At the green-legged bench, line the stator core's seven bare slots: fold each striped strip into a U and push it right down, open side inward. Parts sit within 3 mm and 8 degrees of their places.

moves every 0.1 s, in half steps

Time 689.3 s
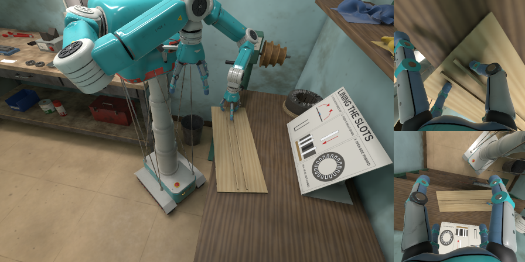C545 R497582385501600500572500569126t500427623i572500623m500572623r428500623e438555352 L552672464501600500600499501051t500533624i596500609m500468624r404500609e573600530

Lt500492499m500506500
Lt500494500m500506500
L500504503t500494500m500506500
L500504513t500498499m500507499
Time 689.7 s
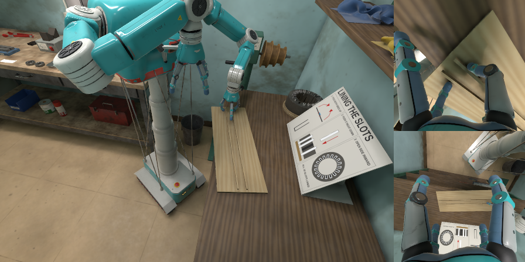C545 R497582385501600500572500569126t500427623i572500623m500572623r428500623e438555352 L552672464500600500600500500045t500528624i596500609m500470624r404500609e573600531

L498506524m500508499
L498506543m500508499e503486531
L498504558m500503500
L496504567t500494498m500505498r501500500
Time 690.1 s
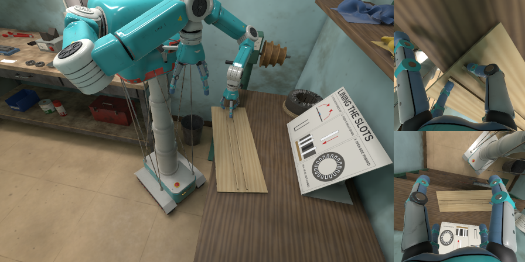C545 R497582384501600500572500569126t500427623i572500623m500572623r428500623e438555352 L552672470500600499600500500039t500528623i596500609m500476623r404500609e573597536

L492504569503498500500t500489496i497500502m500511495r503500503
L486504564502496501500t500488496i494500505m500516493r505500504
L481498551500494500500t500492497r505500504
L474496541500492500500t500495499i495500504m500508497r505500504
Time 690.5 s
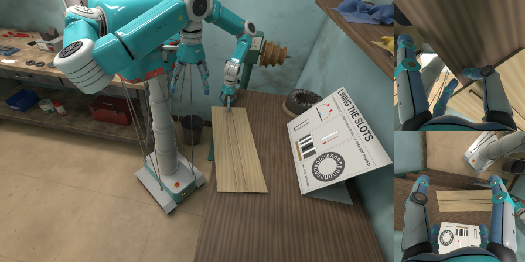C545 R497582385501600500572500569126t500427623i572500623m500572623r428500623e438555352 L549673483500600500600500503013t500516619i592500612m500490617r408500612e572594547

L469498531500492500500t500503504i505500496m500494506r495500496
L469498521500492500500m500493507r494500495
L472498515500492500500t500501503m500495505
L478498508500494500500t500496501m500502502
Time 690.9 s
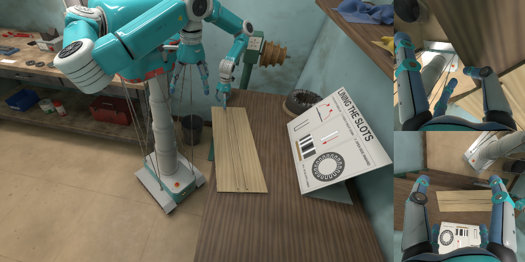C545 R497582385501600500572500569126t500427623i572500623m500572623r428500623e438555352 L544673488500600500600500508019t500518623i595500610m500486623r405500610e569595551

L486498504500496500500t500494500m500505500
Lt500494500m500505500
Lt500495500m500506500
Lt500495500m500505500
